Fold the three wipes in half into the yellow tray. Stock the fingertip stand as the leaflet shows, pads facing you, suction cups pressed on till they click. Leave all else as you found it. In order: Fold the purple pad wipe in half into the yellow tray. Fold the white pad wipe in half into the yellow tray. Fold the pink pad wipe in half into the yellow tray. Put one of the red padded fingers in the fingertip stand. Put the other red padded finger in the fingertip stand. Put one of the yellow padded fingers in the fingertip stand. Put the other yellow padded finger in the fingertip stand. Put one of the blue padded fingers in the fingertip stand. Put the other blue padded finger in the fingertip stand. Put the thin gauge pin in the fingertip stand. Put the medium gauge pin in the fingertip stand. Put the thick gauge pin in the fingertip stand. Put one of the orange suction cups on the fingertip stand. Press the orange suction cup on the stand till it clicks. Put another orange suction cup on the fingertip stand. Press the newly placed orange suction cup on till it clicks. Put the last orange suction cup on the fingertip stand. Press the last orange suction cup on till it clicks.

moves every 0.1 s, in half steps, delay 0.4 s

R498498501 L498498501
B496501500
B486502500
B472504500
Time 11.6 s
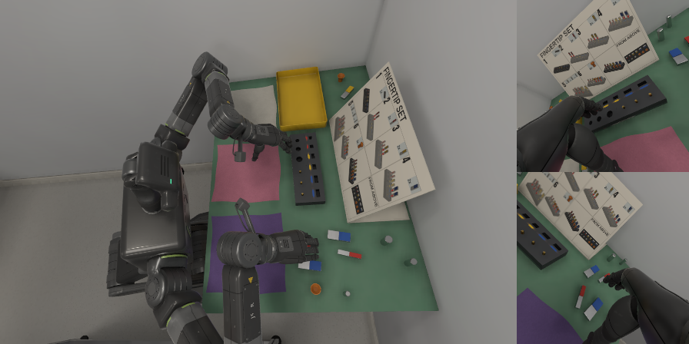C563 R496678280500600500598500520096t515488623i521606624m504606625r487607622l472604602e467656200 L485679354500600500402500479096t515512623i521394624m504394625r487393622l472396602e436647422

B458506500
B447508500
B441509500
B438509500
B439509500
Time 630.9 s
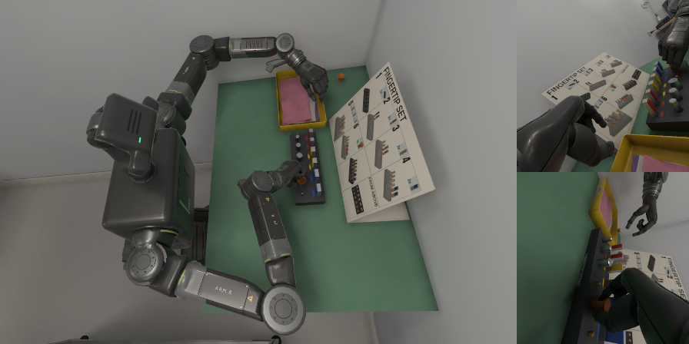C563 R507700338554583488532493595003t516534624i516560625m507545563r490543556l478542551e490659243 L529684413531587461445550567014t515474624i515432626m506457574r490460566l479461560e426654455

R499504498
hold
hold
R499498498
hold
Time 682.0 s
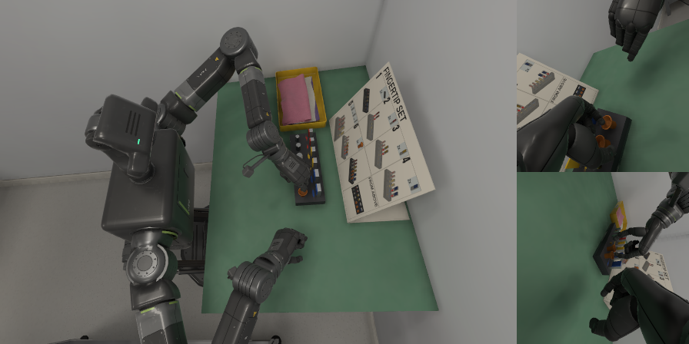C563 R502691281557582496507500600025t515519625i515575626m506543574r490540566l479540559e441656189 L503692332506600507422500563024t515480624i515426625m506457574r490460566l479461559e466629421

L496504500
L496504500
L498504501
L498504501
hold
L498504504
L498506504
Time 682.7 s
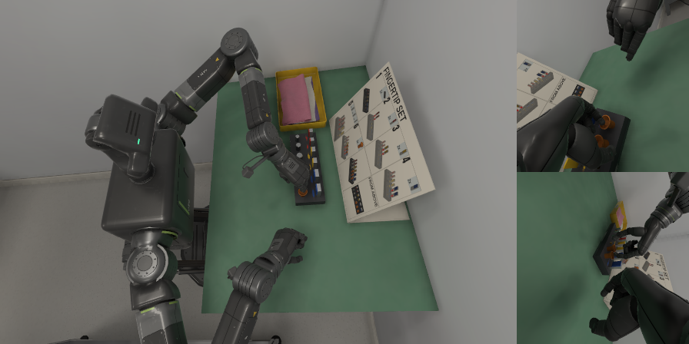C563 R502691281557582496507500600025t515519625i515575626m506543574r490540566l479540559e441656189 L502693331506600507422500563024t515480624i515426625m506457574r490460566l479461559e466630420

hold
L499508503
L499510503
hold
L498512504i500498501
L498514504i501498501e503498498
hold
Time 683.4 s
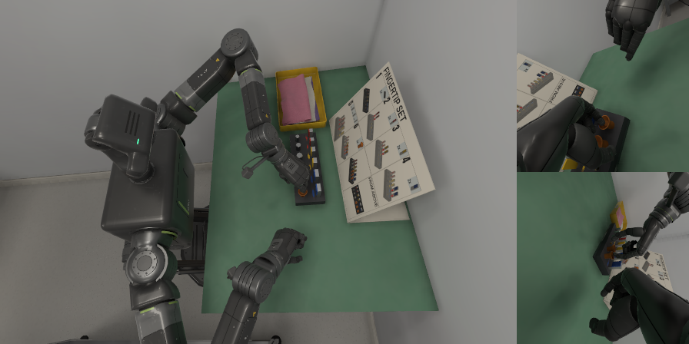C563 R502691281557582496507500600025t515519625i515575626m506543574r490540566l479540559e441656189 L502694331507600506423501563023t515480624i515427625m506457574r490460566l479461559e466630421

L498516504i500497501
L498518504i500497501
L499518505502498503500i500496501
L499520505
hold
L499522505i500495501
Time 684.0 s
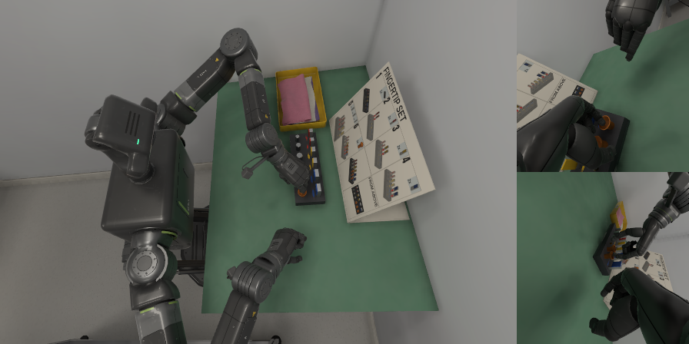C563 R501691281557582496507500600025t515519625i515575626m506543574r490540566l479540559e441657189 L502694331507600505423502563023t515480624i515428625m506457574r490460566l479461559e466630420

L499524505
L499526505i500494502
L499526505504500507500
L501500502500500500500i500493502
hold
Li500493501
Li499500499
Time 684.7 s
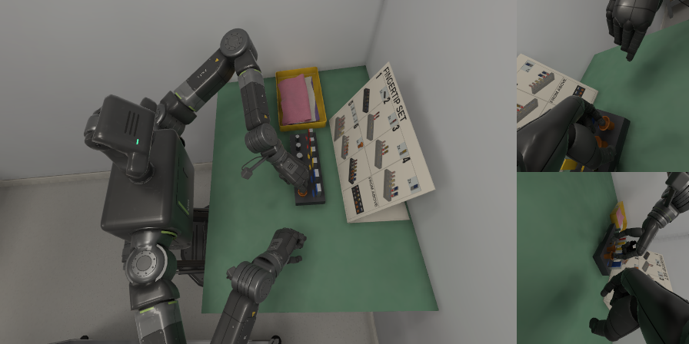C563 R501691281557582496507500600025t515519625i515575626m506543574r490540566l479540559e441656189 L502694331508600504422504563023t515480624i515428625m506457574r490460566l479461559e466630421

hold
hold
L501500502t500501500
L501494502t500502500i500499499
L503490501
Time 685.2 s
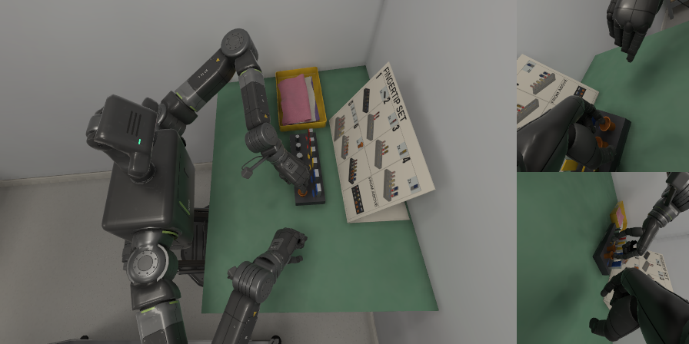C563 R502691281557582496507500600025t515519625i515575626m506543574r490540566l479540559e441657189 L503694331509600504422504563025t515480624i515424626m506457574r490460566l479461559e466631421

L509488495501498502500
L513492490502496503500i500501500
L517496485502496503500
L517498485502496503500
L514502489504496502500
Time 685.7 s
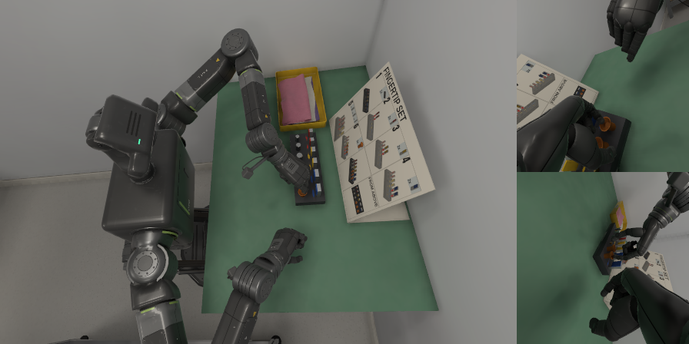C563 R502691281557582496507500600025t515519625i515575626m506543574r490540566l479540559e441657189 L503694331508600504422504563027t515482624i515423625m506457574r490460566l479461559e466630421

L512506493
L505510497
L502512499
L498512501
L498512501
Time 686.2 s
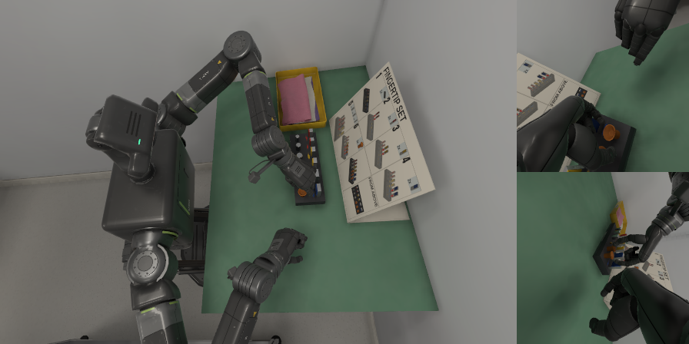C563 R502691281557582496507500600025t515519625i515575626m506543574r490540566l479540559e441656189 L507693327505600507420500560027t515482624i515424625m506457574r490460566l479461559e470629415

L498508501
L497506502
hold
hold
L499498503
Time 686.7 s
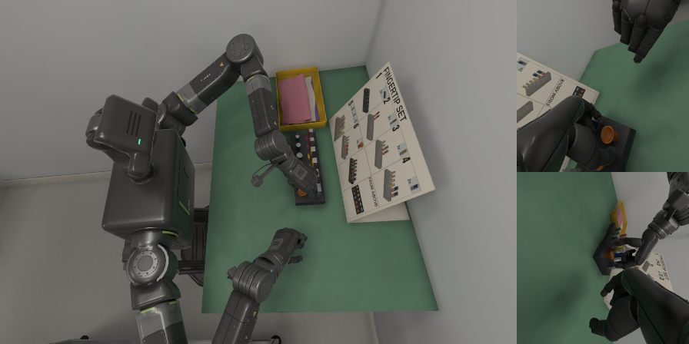C563 R502691281557582496507500600025t515519625i515575626m506543574r490540566l479540559e441656189 L508696327505600507420499560027t515482624i515424625m506457574r490460566l479461559e470631414

hold
hold
L498498501t500495500i500504500
hold
Lt500495500i500504500
Lt500496500i500504500
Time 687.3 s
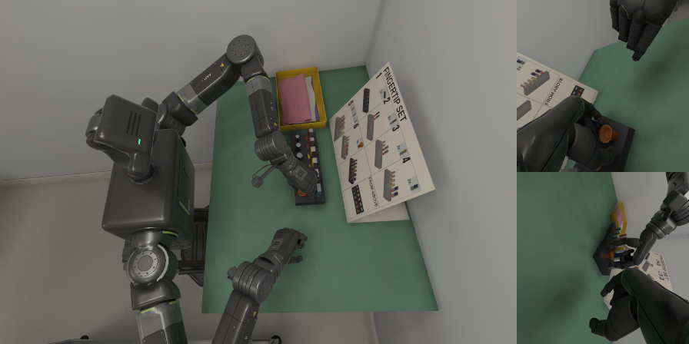C563 R502691281557582496507500600025t515519625i515575626m506543574r490540566l479540559e441656189 L508697327505600507420500560027t515482624i515424625m506457574r490460566l479461559e471632414

Lt500496500
Lt500496500i500504500
Lt500496500i500504500
Lt500501500i500504500
Lt500499500i500499500
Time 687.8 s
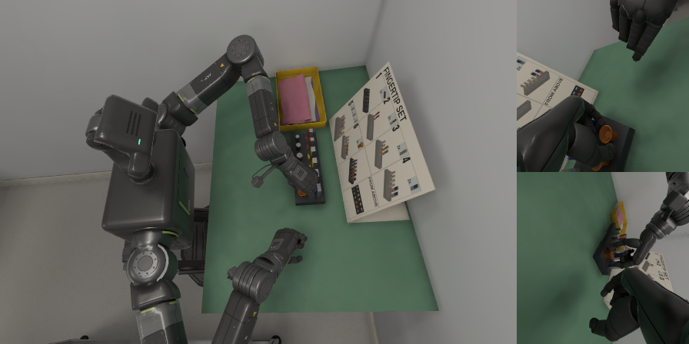C563 R502691281557582496507500600025t515519625i515575626m506543574r490540566l479540559e441656189 L508697327505600507420500560019t515476624i515429625m506457574r490460566l479461559e471632414

Lt501494498i501503499m500500499r500500499
Lt501490498i501508498m500500497r500500497l500500498
Lt501489497i501509498
Lt501490498m500500497r500500497l501500497
Lm500500497r500500497
Lm500500497r500500497l501499498
Lm500500497r500500497l500500498
hold
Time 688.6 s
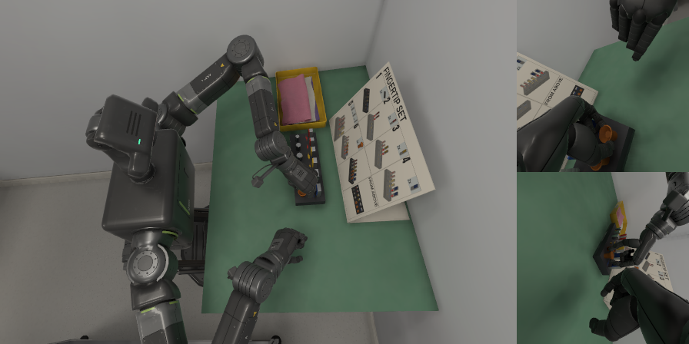C563 R502691281557582496507500600025t515519625i515575626m506543574r490540566l479540559e441657189 L508697327505600508420499560012t515473624i515434625m507456572r490460563l479461557e471632414

Lm500500497r500499497l500500498
hold
Lm500500497r500499498l500499498
hold
hold
Lm500499499r500499499l500499499
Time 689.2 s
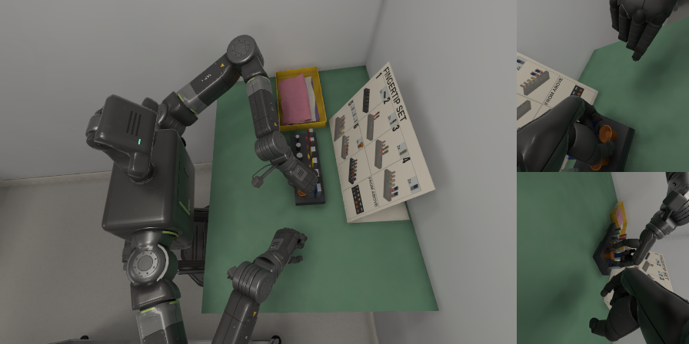C563 R502691281557582496507500600025t515519625i515575626m506543574r490540566l479540559e441656189 L508697327505600508420499560012t515472624i515433625m507456567r490460559l479460554e471632414

L498496501
L498494501
Lr499498499
L498494501
hold
L498492501
hold
L498492501
L498492501
L498498501
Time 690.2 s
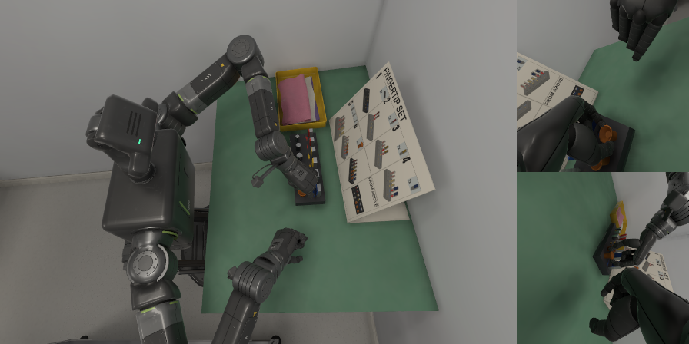C563 R502691281557582496507500600025t515519625i515575626m506543574r490540566l479540559e441656189 L508697327505600508420499560013t515473624i515433625m507455563r490457556l478458551e471632414

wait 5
Lt501492498i501506499
Lt500497499i500502499
Lt500501500i500499500
Lt500501500i500499500
Lt500502500i500498500
Lt500502500i500498500
Lt500506500i500495500m500500501r500501501l500500501
Lm500501505r500502504l500501504
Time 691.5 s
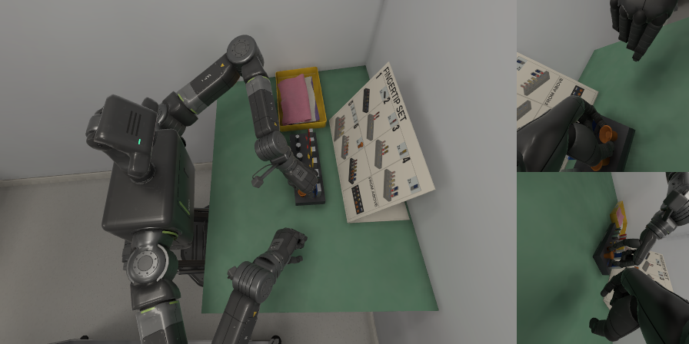C563 R502691281557582496507500600025t515519625i515575626m506543574r490540566l479540559e441656189 L508697327505600507420500560016t515475624i515432625m507455563r490457556l478458551e471632414

Li500497500m500500506r500501503l500501503
Li500498500m500500506r500501506l501502505
Lm500500506l501500503
Lr500500504l500500503
Lr500500502l500500502
Lr500500502
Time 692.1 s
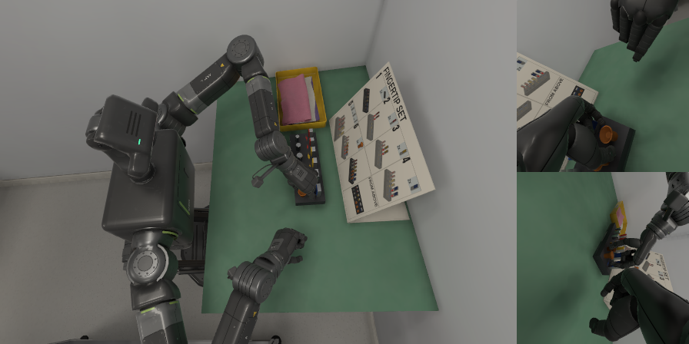C563 R502691281557582496507500600025t515519625i515575626m506543574r490540566l479540559e441657189 L508697327505600507420500560025t514481624i515427625m507456569r490458559l478460554e471632414

hold
Lm500500501r500501501l501500501
Lr500501501
hold
L497488502
L497472502l500501500
L498454508500498500500
L497444518498496501500
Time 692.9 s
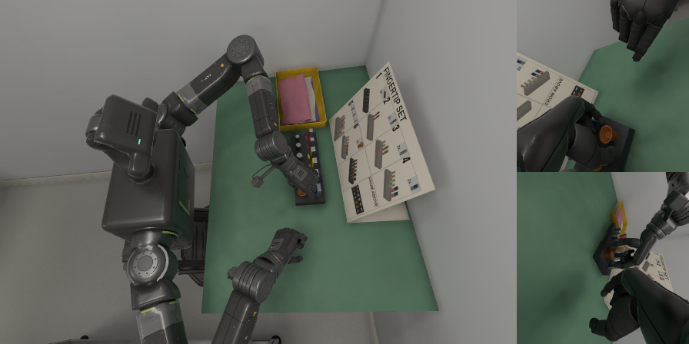C563 R502691281557582496507500600025t515519625i515575626m506543574r490540566l479540559e441657189 L508697327505600507420500560025t514481624i515426625m507456574r490460566l479460559e471632414

L495448535497494502500
L492466561496492500500
L490484581494490501500e452502568
L491492589494488501500
L492492588495488503500
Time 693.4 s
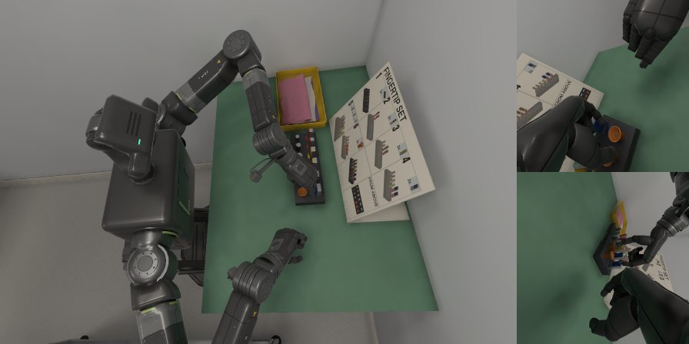C563 R502691281557582496507500600025t515519625i515575626m506543574r490540566l479540559e441656189 L508688329505600507419500559025t515481624i515426625m507456574r490460566l478461559e469628416

L490494588495488503500
L490494588495488503500
L490494588494486501500e433514559
L491492587494486501500e432518554
L497492588496486500500e432518550
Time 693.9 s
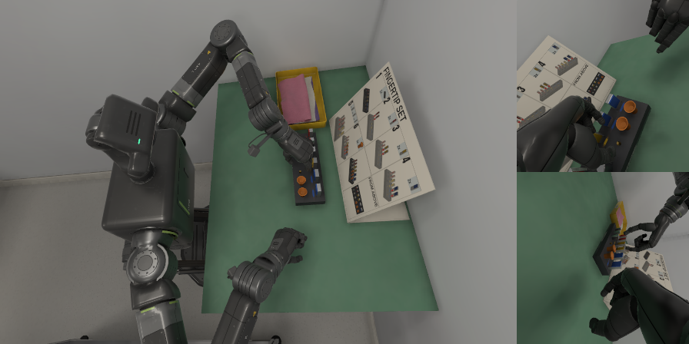C563 R502691281557582496507500600025t515519625i515575626m506543574r490540566l479540559e441656189 L506685347503600503414501551025t515481624i515426625m507456574r490460566l478461559e457629431

L501494588495486503500
L507496586495486503500
L515496587492484502500
L522496584492484502500
L530498582492482502500
